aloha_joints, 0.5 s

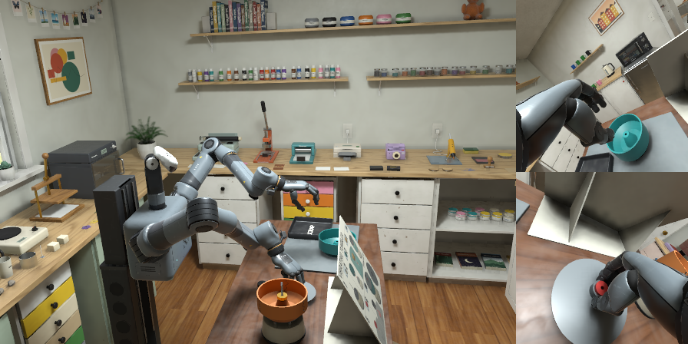R joints 121 48 -121 119 75 -69 130, 567 -87 36, 0 0 -100, 81 -58 0, 26, tips 17 24 124, 25 68 126, 6 66 124, -14 43 56. L joints -38 140 50 121 54 -56 99, 618 187 248, 45 8 -89, -87 -18 -45, 44, tips 17 -17 123, 26 -77 124, 6 -77 125, -15 -78 121. Torso joints 542. Base. Camera 688 -1488 943, -15 94 -31, 99 15 -5
[-0.666, 2.441, 0.868, 2.113, 0.941, -0.974, 1.726, 0.46, 0.017, -0.017, 0.123, 0.026, -0.077, 0.124, 0.006, -0.077, 0.125, -0.015, -0.078, 0.121, 2.114, 0.841, -2.116, 2.078, 1.316, -1.196, 2.267, 0.27, 0.017, 0.024, 0.124, 0.025, 0.068, 0.126, 0.006, 0.066, 0.124, -0.014, 0.043, 0.056, 0.542, 0.000, 0.000, 0.000]

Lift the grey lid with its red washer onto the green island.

[-0.668, 2.443, 0.868, 2.111, 0.941, -0.972, 1.726, 0.46, 0.017, -0.017, 0.124, 0.026, -0.077, 0.124, 0.006, -0.078, 0.124, -0.016, -0.078, 0.121, 2.091, 0.826, -2.131, 2.073, 1.280, -1.182, 2.297, 0.12, 0.020, 0.051, 0.115, 0.024, 0.052, 0.121, 0.006, 0.055, 0.120, -0.013, 0.042, 0.057, 0.543, 0.000, 0.000, 0.000]
